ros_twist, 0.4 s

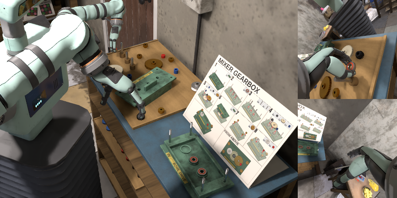R 431 -135 1312, 0 0 -100, 100 0 0, 81, tips 13 -10 103, 18 89 104, 3 90 105. L -8 648 909, -1 1 -100, -33 94 1, 24, tips 13 -20 104, 21 -57 105, 5 -58 105. Base. Camera 711 -659 1848, -28 70 -65, 93 37 0

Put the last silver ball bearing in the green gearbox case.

right_twist: {linear: {x: -0.001, y: -0.001, z: 0.000}, angular: {x: 0.00, y: 0.00, z: 0.00}}
right_gripper: {position: 0.081}
right_thumb: {thumb_x: 0.000, thumb_y: 0.000, thumb_z: 0.000}
right_index: {index_x: 0.000, index_y: 0.000, index_z: 0.000}
right_middle: {middle_x: 0.000, middle_y: 0.000, middle_z: 0.000}
left_twist: {linear: {x: 0.112, y: -0.164, z: 0.108}, angular: {x: -0.01, y: -0.01, z: -0.10}}
left_gripper: {position: 0.009}
left_thumb: {thumb_x: 0.000, thumb_y: -0.010, thumb_z: -0.005}
left_index: {index_x: -0.002, index_y: 0.005, index_z: -0.003}
left_middle: {middle_x: -0.002, middle_y: 0.009, middle_z: -0.002}
cmd_vel: {linear: {x: 0.000, y: 0.000}, angular: {z: 0.000}}
